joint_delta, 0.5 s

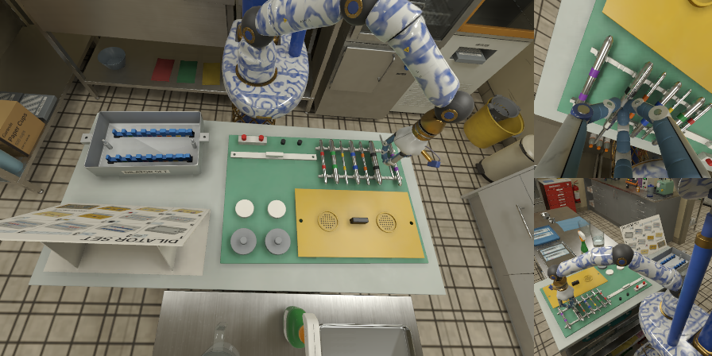R joints -55 50 -4 65 0 69 140, 417 448 78, 0 -9 -100, 4 -100 9, 2, tips 0 -12 147, 6 5 146, -7 5 145. Torso joints 583. Base. Camera 811 1 732, -42 7 -91, -2 100 8

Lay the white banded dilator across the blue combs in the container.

R560325488765500400417498t500511494i492490494m507492495 B500500500
